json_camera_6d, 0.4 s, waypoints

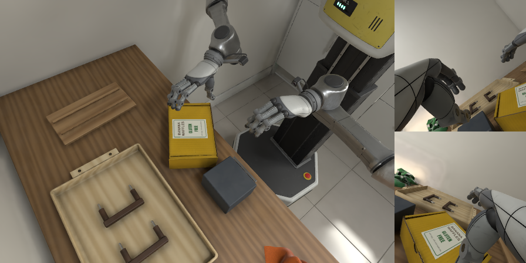R -2 -77 796, -15 88 45, -67 24 -70, 104, tips 6 -40 114, 25 142 112, 7 143 113, -11 143 108. L 162 -10 690, -68 64 37, 57 15 81, 41, tips 14 -21 134, 25 -78 136, 7 -78 135, -11 -79 131. Base. Camera 751, 7 -55 -83
{"right": {"position": [-0.002, -0.077, 0.796], "rotation": [0.726, 0.407, -0.554, -0.671, 0.241, -0.701], "gripper": 0.104, "thumb": [0.006, -0.040, 0.114], "index": [0.025, 0.142, 0.112], "middle": [0.007, 0.143, 0.113], "ring": [-0.011, 0.143, 0.108]}, "left": {"position": [0.162, -0.010, 0.690], "rotation": [-0.462, -0.756, 0.463, 0.572, 0.145, 0.807], "gripper": 0.041, "thumb": [0.014, -0.021, 0.134], "index": [0.025, -0.078, 0.136], "middle": [0.007, -0.078, 0.135], "ring": [-0.011, -0.079, 0.131]}, "base": [0.000, 0.000, 0.000]}

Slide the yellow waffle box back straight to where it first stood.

{"right": {"position": [-0.021, -0.075, 0.808], "rotation": [0.393, 0.552, -0.735, -0.912, 0.130, -0.389], "gripper": 0.104, "thumb": [0.006, -0.039, 0.114], "index": [0.025, 0.142, 0.111], "middle": [0.007, 0.143, 0.112], "ring": [-0.011, 0.143, 0.109]}, "left": {"position": [0.162, -0.010, 0.691], "rotation": [-0.462, -0.756, 0.463, 0.572, 0.145, 0.807], "gripper": 0.029, "thumb": [0.015, -0.026, 0.134], "index": [0.025, -0.069, 0.136], "middle": [0.007, -0.070, 0.135], "ring": [-0.011, -0.071, 0.131]}, "base": [0.000, 0.000, 0.000]}
